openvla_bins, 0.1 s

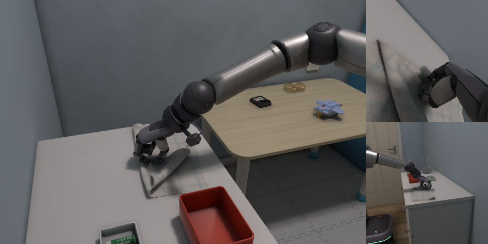R -78 96 753, -8 86 50, -99 -10 2, 0, tips 14 33 91, 16 43 92, 5 37 60, -8 34 54. Camera 1240, 0 -87 -50

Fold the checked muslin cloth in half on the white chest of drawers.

128 126 127 128 128 128 1 128 128 128 128 128 128 128 128 128 128 128 127
